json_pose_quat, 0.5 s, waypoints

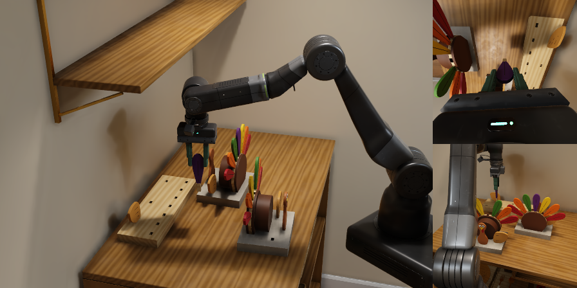R 514 415 233, 0 0 -100, 73 69 0, 35. Base. Camera -725 1341 1046, 70 -56 -44, -63 -77 -2
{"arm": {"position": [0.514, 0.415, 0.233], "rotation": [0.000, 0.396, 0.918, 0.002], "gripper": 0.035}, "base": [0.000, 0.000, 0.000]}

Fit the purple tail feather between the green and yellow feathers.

{"arm": {"position": [0.472, 0.383, 0.252], "rotation": [0.002, 0.652, 0.758, -0.001], "gripper": 0.000}}
